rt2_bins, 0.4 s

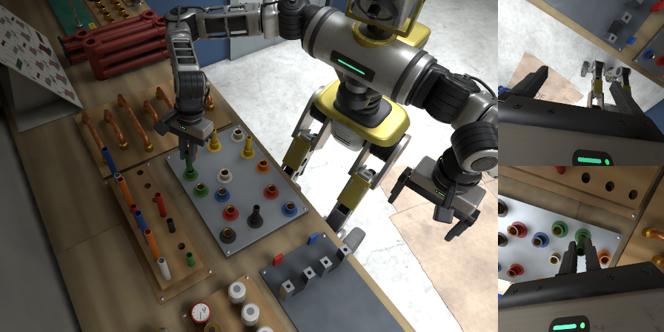R 464 -210 906, 20 5 -98, 24 -97 0, 14. L 320 310 1043, 0 0 -100, 0 -100 0, 110. Base. Camera 827 283 1682, -46 -37 -81, -66 75 4

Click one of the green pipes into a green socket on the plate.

0 128 128 109 128 128 128 255 128 128 128 128 128 128 0 128 128 128
